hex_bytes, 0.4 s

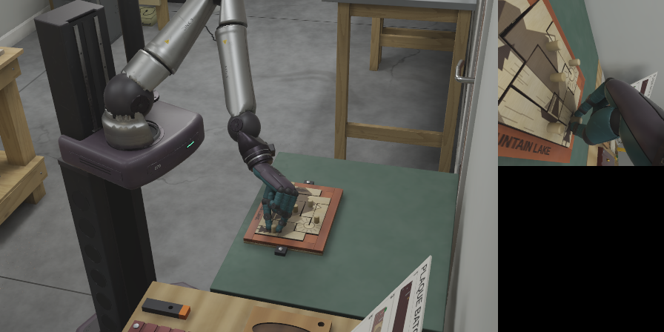R 11 948 1184, -22 79 -57, 89 -8 -45, 2, tips 15 33 125, 16 56 127, 6 43 67, -10 41 59, -22 40 54. Base. Camera 982, -3 55 83, 100 5 0

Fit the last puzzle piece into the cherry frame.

800800800800800800CD77F273D8017EB8E67F78017FA8228017FE8218017FF811800800800
